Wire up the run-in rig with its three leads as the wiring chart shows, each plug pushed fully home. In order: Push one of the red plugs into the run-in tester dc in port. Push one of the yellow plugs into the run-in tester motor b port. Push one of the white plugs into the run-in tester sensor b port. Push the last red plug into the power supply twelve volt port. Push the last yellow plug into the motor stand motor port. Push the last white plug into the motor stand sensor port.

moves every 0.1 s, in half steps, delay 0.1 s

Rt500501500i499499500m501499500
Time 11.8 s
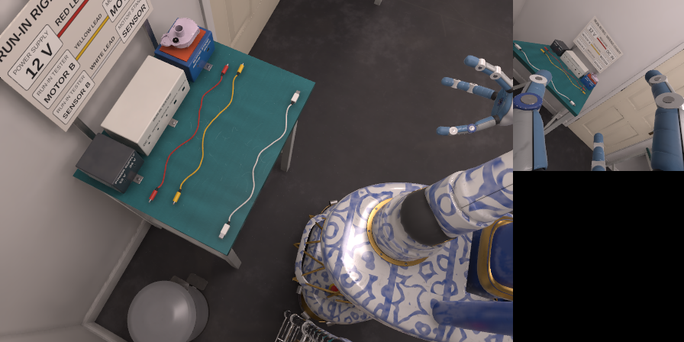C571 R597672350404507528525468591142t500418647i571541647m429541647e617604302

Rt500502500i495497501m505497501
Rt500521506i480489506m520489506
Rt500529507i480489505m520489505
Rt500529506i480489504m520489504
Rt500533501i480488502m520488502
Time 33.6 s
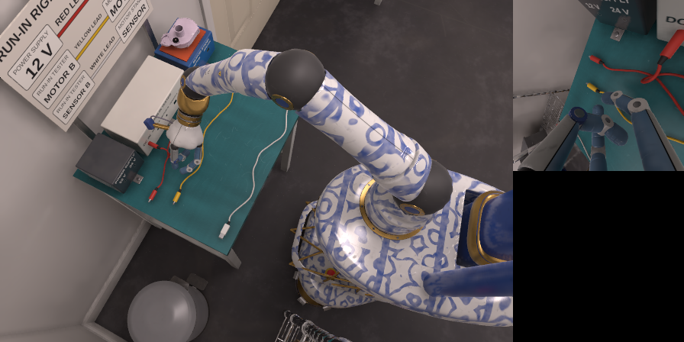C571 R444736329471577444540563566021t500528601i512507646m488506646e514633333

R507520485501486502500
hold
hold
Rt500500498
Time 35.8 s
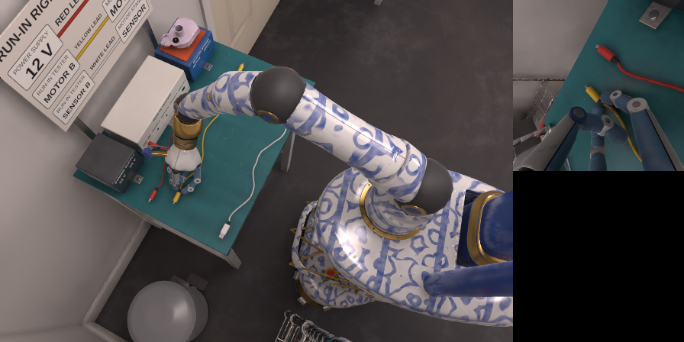C571 R443749319478578441527563573020t500528602i512506646m488505647e508642332

Ri491498497m510499497
Rt500499499i483492490m517493490
Rt500499498
Ri487495492m512496493
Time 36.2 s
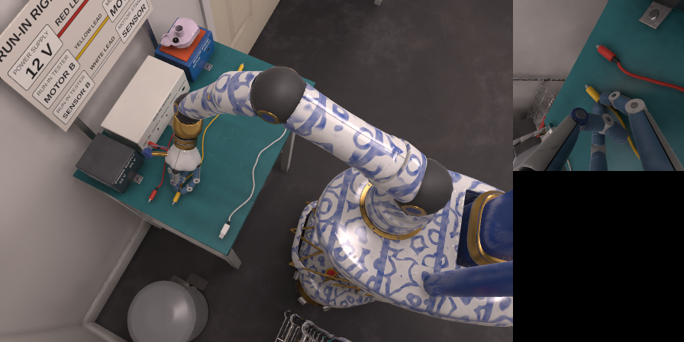C571 R443749319478578441527563573016t500529602i509504646m492504646e508642332

Ri489499495m511500495
Ri489501495m510501495
Ri490501495
hold
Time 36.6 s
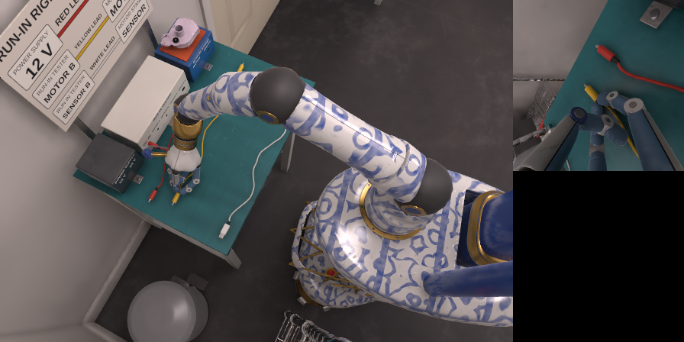C571 R443749318478578441527563573014t500528601i508502645m492502645e508642331

hold
hold
R500494500
R501486502
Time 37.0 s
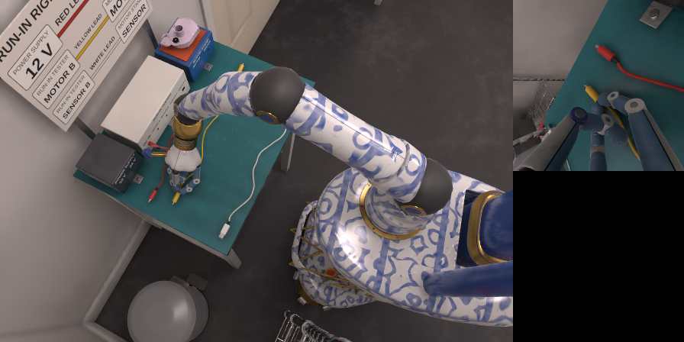C571 R443749318478578441527563573014t500528601i508503645m492503645e508642332

R501474504500504500500
R502464507498510499500
R505452512497516497500
R504444520497522497500
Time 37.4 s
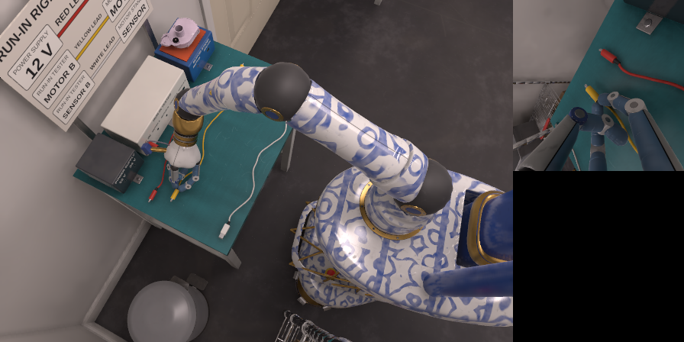C571 R443743320475578442531563571014t500528601i508503645m492503645e510638331

R505448526495530496500
R508458530493534496500
R507472531493536496500
R507484531495536496500
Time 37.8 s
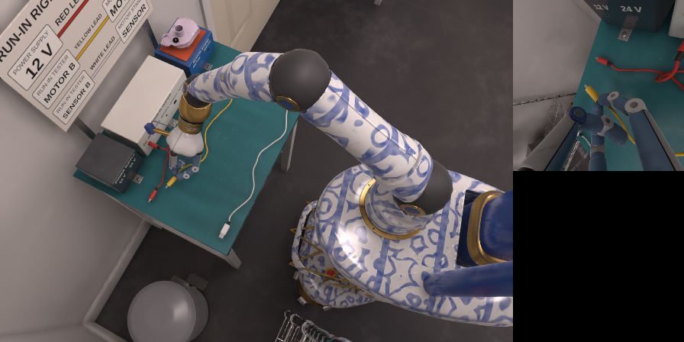C571 R444733325464576446548565559014t500528601i508503645m492503645e516629331

R507492531495536496500
R509496532495536496500
R507498531495538496500
R508500530495538496500
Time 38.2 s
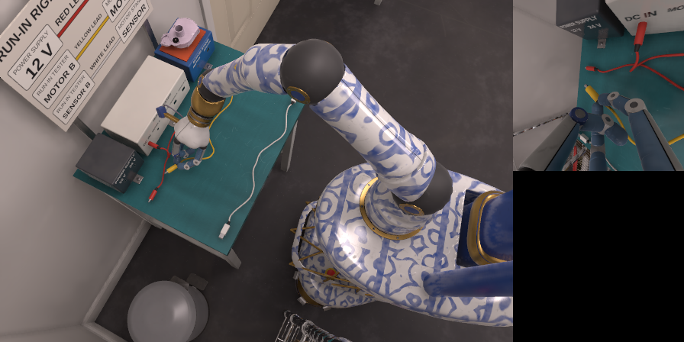C571 R445731333453575454564565541014t500528601i508503645m492503645e520625332

R508500530495536496500
R507500531495536496500
R507500531495536496500
R507498531495538496500
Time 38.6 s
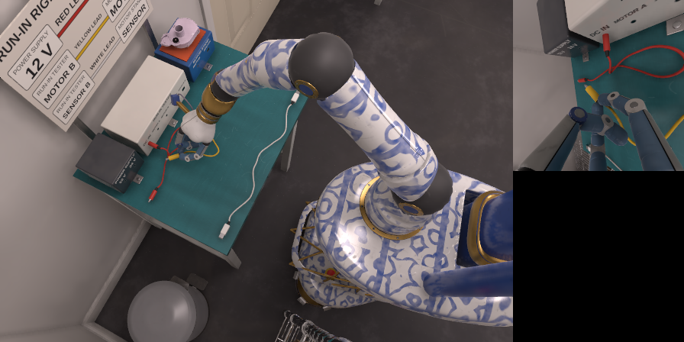C571 R446732340444575465574564519014t500528601i508503645m492503645e523622332

R507498531495538496500
R506500529495538496500
R506500529495536496500
R505500531495536496500
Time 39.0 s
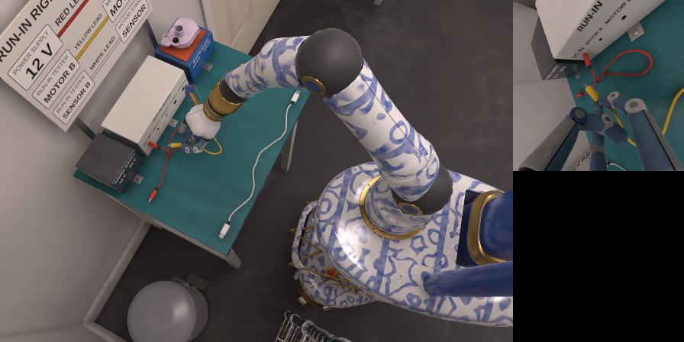C571 R447732347438576479578562495014t500528601i508503645m492503645e526620332

R505504533495536496500
R504510535495536496500
R503518539495534494500
R500524542495532494500
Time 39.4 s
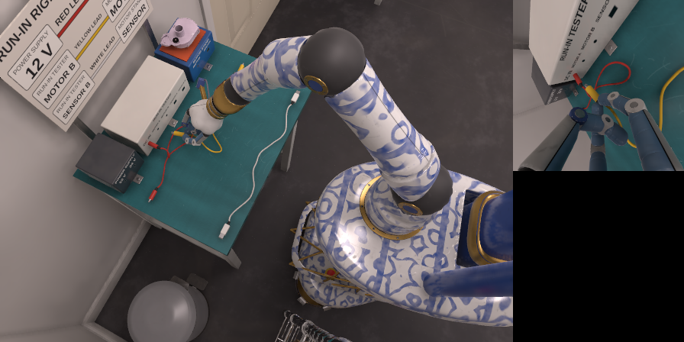C571 R448733354436577492575559471014t500528601i508503645m492503645e526619332

R499526539497530497500
R498524535496524499500
R499520525498516499500
R499512516500512500500
